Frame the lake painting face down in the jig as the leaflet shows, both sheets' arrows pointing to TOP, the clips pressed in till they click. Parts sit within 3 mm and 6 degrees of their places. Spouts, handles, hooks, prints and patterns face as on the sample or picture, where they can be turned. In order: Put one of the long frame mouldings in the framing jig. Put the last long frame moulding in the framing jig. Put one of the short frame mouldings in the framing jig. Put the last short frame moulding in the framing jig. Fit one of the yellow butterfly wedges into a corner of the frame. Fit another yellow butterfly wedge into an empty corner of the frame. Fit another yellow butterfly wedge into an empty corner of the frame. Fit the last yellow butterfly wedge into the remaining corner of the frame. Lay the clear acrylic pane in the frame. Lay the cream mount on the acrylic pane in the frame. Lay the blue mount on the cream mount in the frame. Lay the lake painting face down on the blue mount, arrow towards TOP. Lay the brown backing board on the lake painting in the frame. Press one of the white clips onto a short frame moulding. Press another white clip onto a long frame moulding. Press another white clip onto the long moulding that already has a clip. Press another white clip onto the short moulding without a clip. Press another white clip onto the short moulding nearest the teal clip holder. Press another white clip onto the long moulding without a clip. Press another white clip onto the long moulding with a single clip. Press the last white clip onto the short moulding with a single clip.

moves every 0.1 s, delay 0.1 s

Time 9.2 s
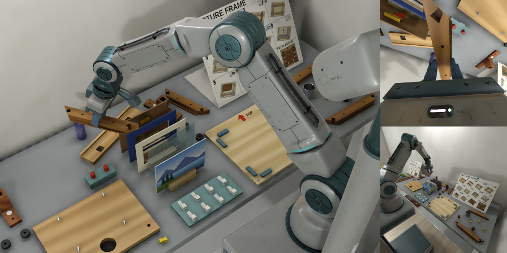C547 R441759501473596510470501405029e529660465

R556501519499486498500
R556501518499486499500
R556501518499486499500
R555501519499486500500
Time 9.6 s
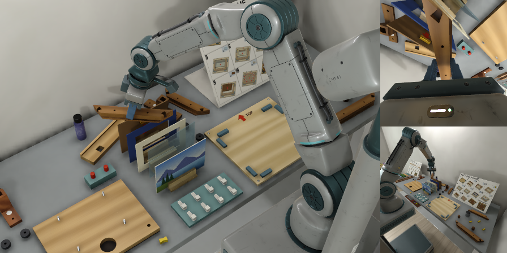C547 R463759508473596504488501401029e545654472

R555501519499486500500
R556501519499486500500
R556501518499486500500
R555501518499485500500
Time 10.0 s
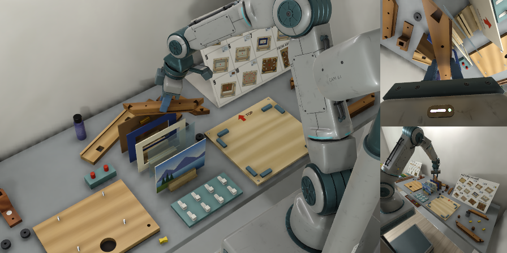C547 R486759516473596497508500400029e562653477

R555501518499485500500e543502511
R555501519499486501500e543504510
R556501519499486501500e542505508
R555502518499486501500e540507507
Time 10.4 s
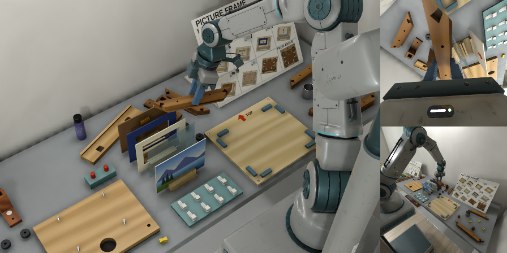C547 R508760523473596491528499404029e579654480

R553509518500486501500
R550519517500487502500
R546529516499489502500
R541537514499490502500
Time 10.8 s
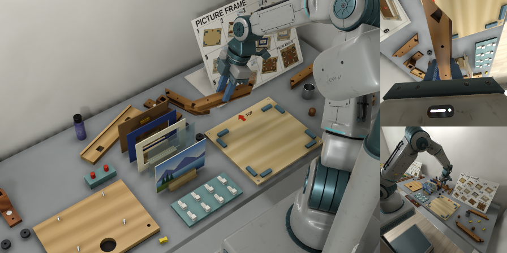C547 R528767530472595485544499410029e593660485

R536543513500491501500
R533546511500492501500
R530546510500492501500
R529544510500493502500
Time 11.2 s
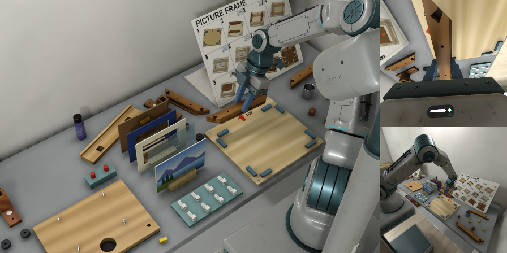C547 R542785535473594481555499416029e602672494

R523535509500494501500
R517526506500496501500
R508513503
hold
